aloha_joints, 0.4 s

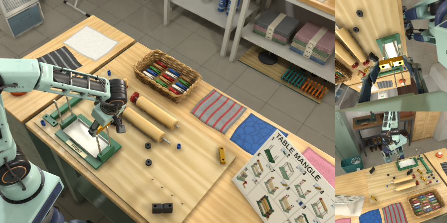R joints 31 4 -16 122 22 67 51, 314 -162 248, 11 35 -93, -95 32 1, 75. Torso joints 415. Base. Camera -270 -619 1253, 58 20 -79, 37 -93 3
[0.535, 0.072, -0.278, 2.129, 0.383, 1.163, 0.896, 0.55, 0.415, 0.000, 0.000, 0.000]

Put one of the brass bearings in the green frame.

[0.534, 0.086, -0.277, 2.145, 0.393, 1.136, 0.883, 0.47, 0.415, 0.000, 0.000, 0.000]
